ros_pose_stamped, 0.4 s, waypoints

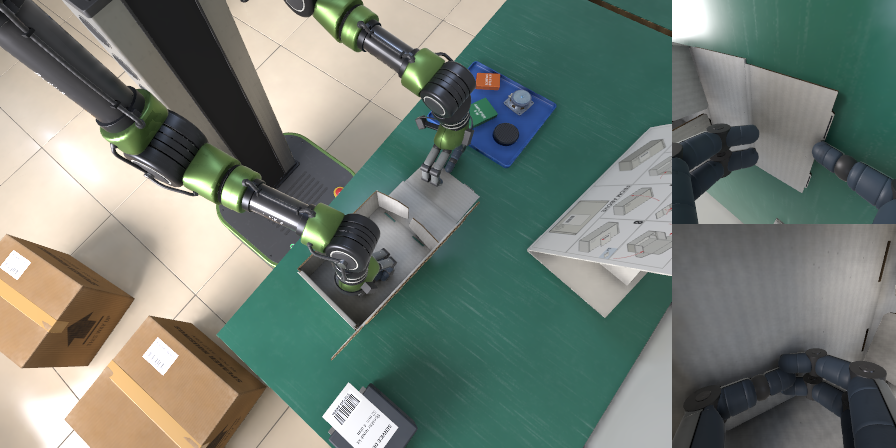R 525 -92 1, 21 40 -89, 8 90 42, 0, tips 0 1 125, 12 4 126, -12 2 129. L 493 166 18, 22 -47 -85, 7 88 -47, 46, tips 0 33 130, 12 -29 131, -12 -29 131. Base. Camera 627 -229 846, -29 18 -94, 76 64 -11
right_pose: {position: {x: 0.5248, y: -0.0924, z: 0.0007}, orientation: {x: 0.060, y: 0.971, z: 0.211, w: 0.094}}
right_gripper: {position: 0.0000}
right_thumb: {thumb_x: 0.0000, thumb_y: 0.0006, thumb_z: 0.1249}
right_index: {index_x: 0.0115, index_y: 0.0044, index_z: 0.1265}
right_middle: {middle_x: -0.0115, middle_y: 0.0015, middle_z: 0.1288}
left_pose: {position: {x: 0.4929, y: 0.1661, z: 0.0182}, orientation: {x: 0.007, y: 0.962, z: -0.245, w: 0.118}}
left_gripper: {position: 0.0456}
left_thumb: {thumb_x: 0.0000, thumb_y: 0.0334, thumb_z: 0.1299}
left_index: {index_x: 0.0115, index_y: -0.0294, index_z: 0.1306}
left_middle: {middle_x: -0.0115, middle_y: -0.0294, middle_z: 0.1306}
base: {forward: 0.0000, left: 0.0000, turn_left: 0.000}

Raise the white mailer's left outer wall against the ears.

right_pose: {position: {x: 0.5231, y: -0.0946, z: -0.0070}, orientation: {x: 0.059, y: 0.971, z: 0.210, w: 0.094}}
right_gripper: {position: 0.0004}
right_thumb: {thumb_x: 0.0000, thumb_y: -0.0048, thumb_z: 0.1276}
right_index: {index_x: 0.0115, index_y: 0.0041, index_z: 0.1301}
right_middle: {middle_x: -0.0115, middle_y: 0.0042, middle_z: 0.1304}
left_pose: {position: {x: 0.4926, y: 0.1621, z: 0.0158}, orientation: {x: 0.004, y: 0.958, z: -0.264, w: 0.115}}
left_gripper: {position: 0.0419}
left_thumb: {thumb_x: 0.0000, thumb_y: 0.0299, thumb_z: 0.1309}
left_index: {index_x: 0.0115, index_y: -0.0295, index_z: 0.1305}
left_middle: {middle_x: -0.0115, middle_y: -0.0294, middle_z: 0.1305}
base: {forward: -0.0001, left: 0.0000, turn_left: 0.000}
